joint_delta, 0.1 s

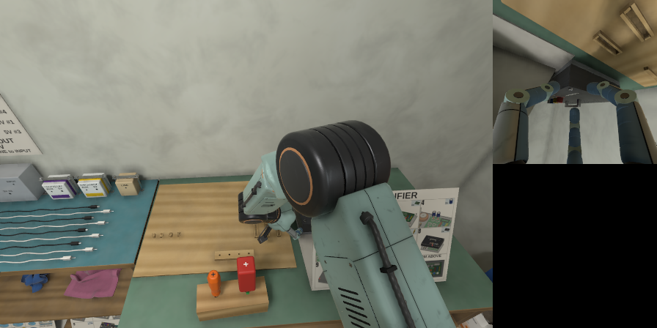R joints -22 43 105 -73 48 75, 532 37 97, 35 -60 -72, 94 24 26, 49, tips 0 -35 147, 26 15 147, -29 16 147. Torso joints 301. Base. Camera 55 209 762, 75 -1 -66, -2 -100 0

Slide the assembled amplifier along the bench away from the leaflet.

R502506526456506540491t500505500i496498500m504498500 B500500500
